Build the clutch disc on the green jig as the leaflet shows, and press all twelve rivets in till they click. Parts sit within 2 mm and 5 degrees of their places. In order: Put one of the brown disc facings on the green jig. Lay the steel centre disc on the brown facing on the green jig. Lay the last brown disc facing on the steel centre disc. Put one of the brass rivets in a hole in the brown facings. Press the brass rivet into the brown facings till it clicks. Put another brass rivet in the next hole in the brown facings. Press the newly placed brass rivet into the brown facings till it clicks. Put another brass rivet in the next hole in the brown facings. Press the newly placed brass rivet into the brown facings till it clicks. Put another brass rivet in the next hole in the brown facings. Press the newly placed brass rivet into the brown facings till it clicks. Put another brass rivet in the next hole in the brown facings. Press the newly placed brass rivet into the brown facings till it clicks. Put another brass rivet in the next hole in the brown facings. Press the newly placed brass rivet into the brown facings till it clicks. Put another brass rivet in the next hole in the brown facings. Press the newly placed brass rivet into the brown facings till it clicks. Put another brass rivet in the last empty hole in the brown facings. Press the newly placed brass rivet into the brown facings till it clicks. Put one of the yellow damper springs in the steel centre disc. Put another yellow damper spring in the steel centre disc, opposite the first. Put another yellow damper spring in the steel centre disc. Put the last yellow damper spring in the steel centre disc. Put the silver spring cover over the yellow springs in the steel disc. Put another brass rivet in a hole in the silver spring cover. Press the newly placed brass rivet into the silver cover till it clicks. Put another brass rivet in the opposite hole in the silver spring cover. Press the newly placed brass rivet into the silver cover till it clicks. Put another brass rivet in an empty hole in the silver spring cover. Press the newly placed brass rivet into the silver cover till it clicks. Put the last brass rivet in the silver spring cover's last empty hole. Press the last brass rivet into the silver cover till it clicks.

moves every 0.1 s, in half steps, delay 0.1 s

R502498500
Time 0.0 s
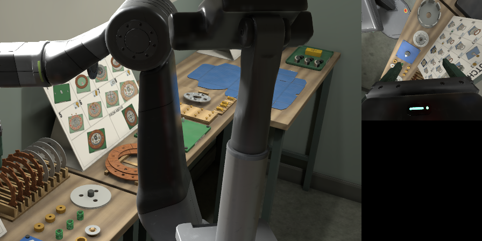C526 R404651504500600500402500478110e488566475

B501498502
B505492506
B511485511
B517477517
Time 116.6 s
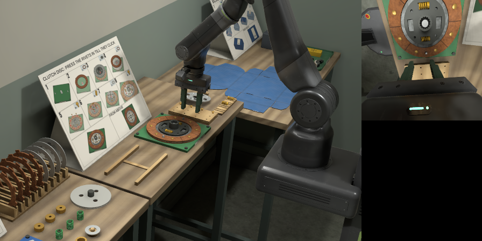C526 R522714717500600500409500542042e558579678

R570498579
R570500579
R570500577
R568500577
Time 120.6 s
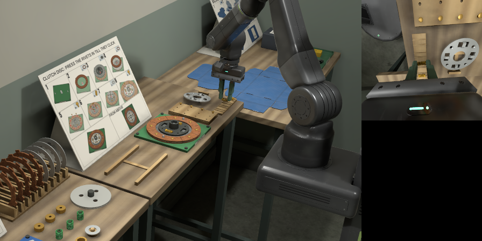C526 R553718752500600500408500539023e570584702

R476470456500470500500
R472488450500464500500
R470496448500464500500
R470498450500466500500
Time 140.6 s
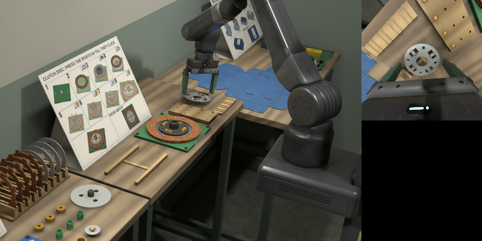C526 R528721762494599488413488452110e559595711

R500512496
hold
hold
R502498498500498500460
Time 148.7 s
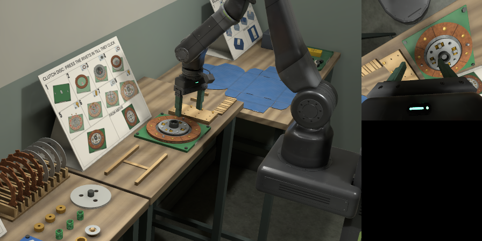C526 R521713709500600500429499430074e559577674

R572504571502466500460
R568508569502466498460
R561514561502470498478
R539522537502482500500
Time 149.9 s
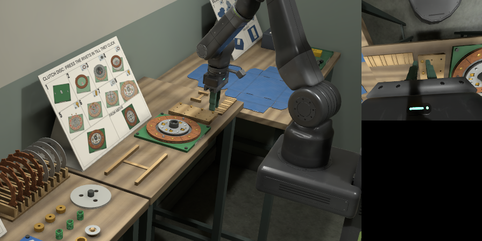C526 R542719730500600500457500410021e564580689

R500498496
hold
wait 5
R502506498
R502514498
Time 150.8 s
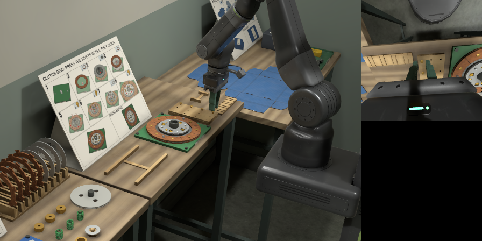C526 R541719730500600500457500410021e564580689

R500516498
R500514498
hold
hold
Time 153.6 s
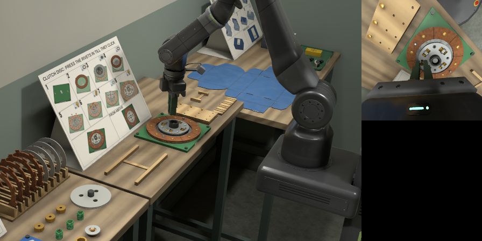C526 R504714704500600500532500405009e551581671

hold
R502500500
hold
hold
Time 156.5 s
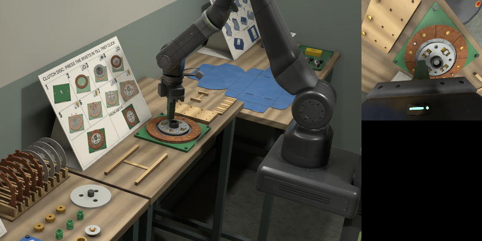C526 R504718704500600500533500406000e547584672

R502508500
R502516498
R500518498
R502518498
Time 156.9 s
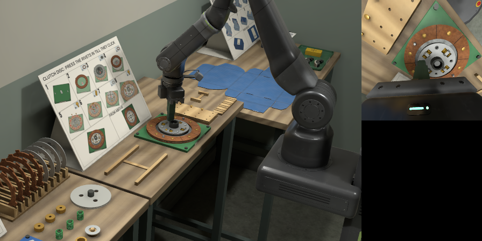C526 R504720704500600500533500406000e546585672

R502520498
hold
hold
R502504498
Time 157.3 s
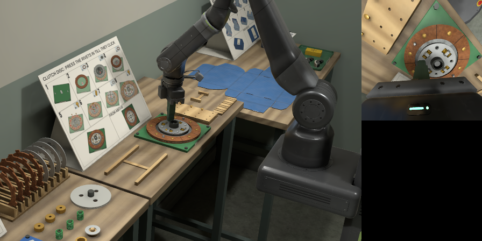C526 R504720704500600501534501406000e546585672

R502484500
R513458511
R526442526500500502521
R550464550
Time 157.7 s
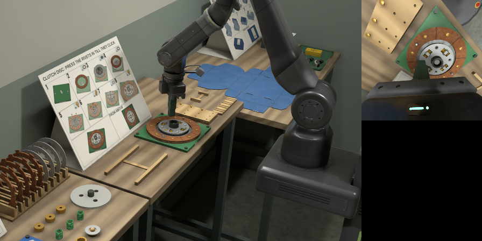C526 R505714706500600500534500406000e549583672

R570494571
R577510580
R577510580
R574512576
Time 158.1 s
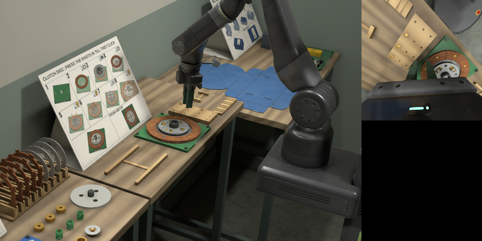C526 R520713722499600500533500406021e557580679

R568516569
R546524545
R522528518
R506518504
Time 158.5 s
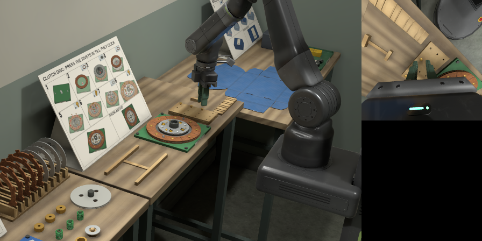C526 R532717734499600500533500406021e561582689

hold
hold
R500498498500500500500
hold
R502500498
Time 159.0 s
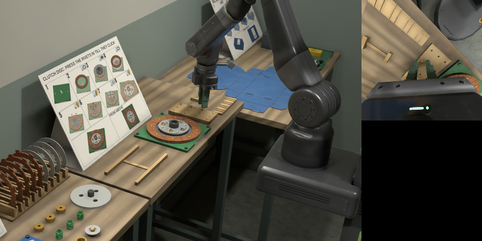C526 R532719735500600500534500406021e559583691

hold
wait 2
R502506500
R502512500
R500514498
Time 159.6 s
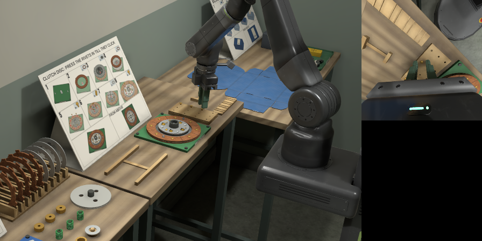C526 R532719735500600500534500406021e559583691

R502514498
R502508498
hold
hold
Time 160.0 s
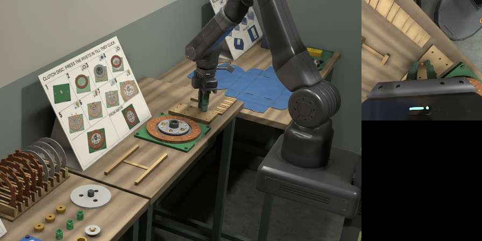C526 R532722735500600500534500406021e557585693

R502498498500500500479
hold
hold
hold
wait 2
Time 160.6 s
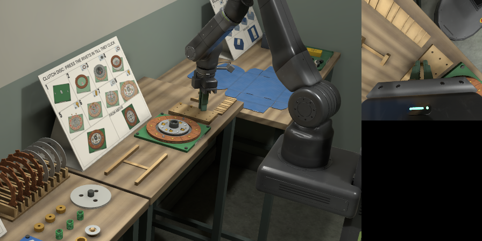C526 R532722735500600500534500406009e557585692

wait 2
R500494498
R500488498
R500476496
R500462494
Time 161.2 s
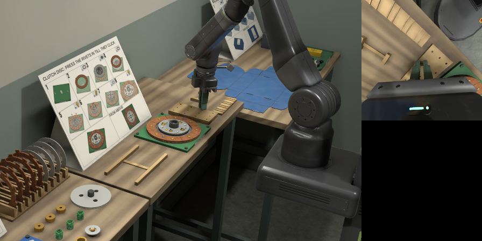C526 R532721735500600500533500406009e558584692

R492458475
R478464446
R468476420
R463490411
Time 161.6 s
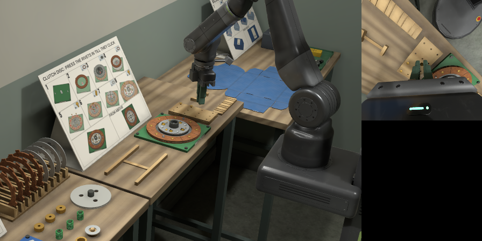C526 R528713727500600500533500406009e561579685

R461496407
R461500407
R461500407
R463498407
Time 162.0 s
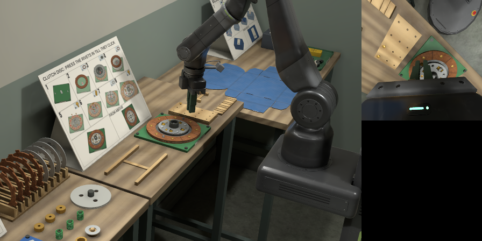C526 R520712706500600500533500406009e559577673

R463500411
R465506416
R475516438
R488524471
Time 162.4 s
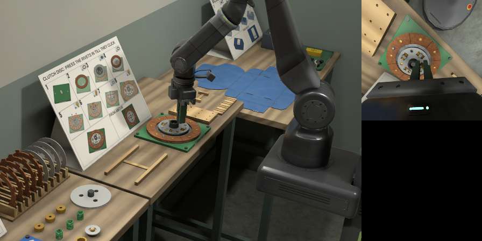C526 R511713687500600500534500406009e556577662

R497522492
hold
hold
hold
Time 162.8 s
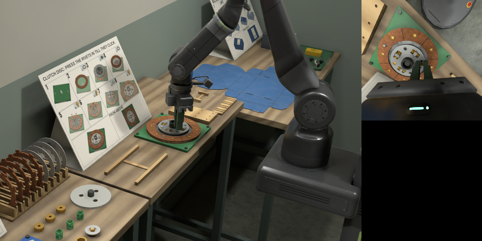C526 R510717685500600500533500406009e552579661

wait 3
R504504502
R506512502
R504514502
R502514500500500500510
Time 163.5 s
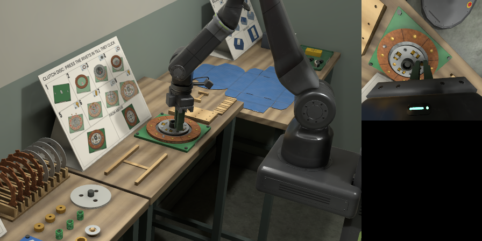C526 R511718685500600500534500406009e551579661

R502508500500500500507
hold
R502498500
hold
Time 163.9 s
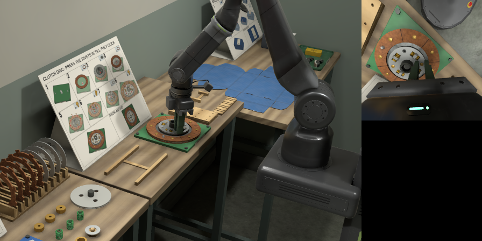C526 R511720686500600500534500406016e550580662

R500490500
R498484498500500500485
R500488498
hold
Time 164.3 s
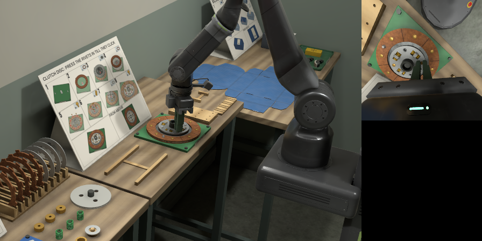C526 R511718685500600500533500406000e551580661

R502508500
R502516500
R502518500
R502518500
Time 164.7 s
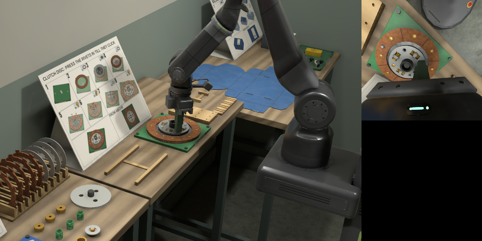C526 R511719685500600500534500406000e550580662

R502520500
hold
hold
hold
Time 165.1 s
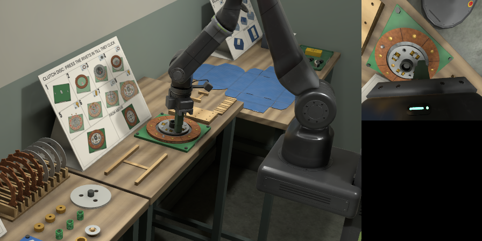C526 R511720685500600500534500406000e549581662

hold
R502504500
R502486502
R505458514500506500500
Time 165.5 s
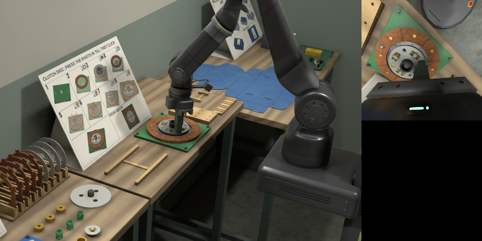C526 R511720685500600500534500406000e550581662

R508440529500512502521
R514462555500522500500
R518492579500534500500
R521506589500538500500
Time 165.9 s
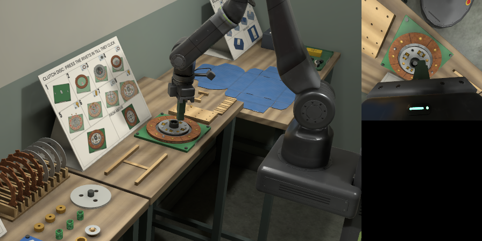C526 R512711692500600500524500403000e557576664

R521504591502538500500
R521504589502538500500
R523506588500538500500
R523506588500538500500
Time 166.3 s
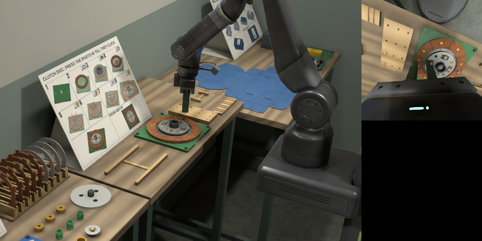C526 R516712712500600500495500400021e557579675

R521506589502536500500
R521508585502536500500
R520512577502534500500
R514522551502522500500
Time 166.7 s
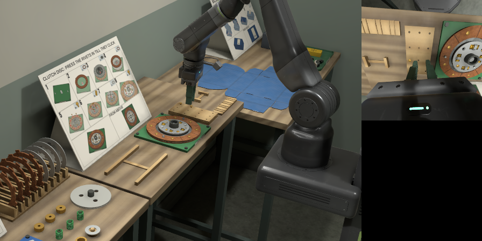C526 R521714732500600500467499406021e557583687

R506528524500510500500
R502516506
R502504500
R502498498502500500500
